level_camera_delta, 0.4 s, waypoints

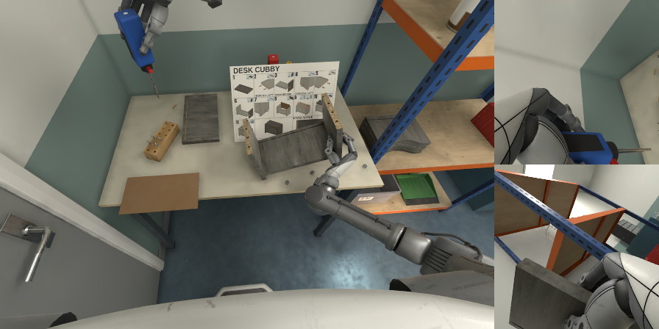R 300 587 511, -16 -21 97, 94 -33 8, 11, tips 16 34 133, 24 61 135, 7 62 136, -11 62 131. L -247 281 527, -50 81 -30, 56 4 -83, 35, tips 14 -22 133, 25 -73 136, 6 -73 136, -11 -73 131. Base. Head -5 56. Camera 1570, 0 83 56, 100 0 0

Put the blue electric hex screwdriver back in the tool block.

R527546502498500521489t503554465i495465478m498485492r500493498 L500499500500500500485t512440468i496536483m500519492r500509498 B500500500
